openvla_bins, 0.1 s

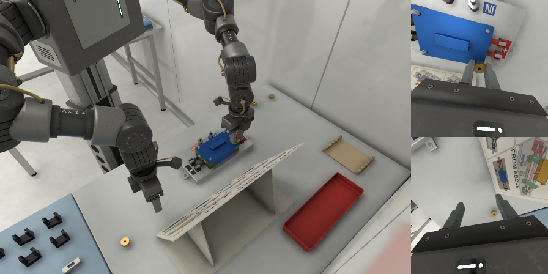R -153 174 765, 2 68 73, 47 64 -61, 71. L 113 4 960, 3 68 73, 79 -47 40, 23. Base. Camera 797, -2 -68 -73

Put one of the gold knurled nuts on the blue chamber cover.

128 128 128 128 128 128 164 128 129 130 128 130 131 1 128 128 128
